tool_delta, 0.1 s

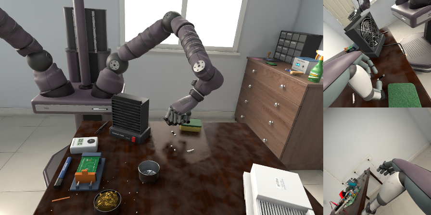R -647 308 482, 86 13 -49, -48 -10 -87, 114, tips 15 -24 137, 21 109 141, 4 109 141, -13 110 136, -28 111 118. L 97 449 779, -3 100 8, 94 0 33, 11, tips 16 -23 121, 16 -61 122, 7 -35 80, -8 -32 70, -22 -32 63. Camera 486, 3 42 90, 100 -6 0

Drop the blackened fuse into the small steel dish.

R500500500500500500500 L495495504500500500499t500500500i499501501m500500500r500500500l500500500
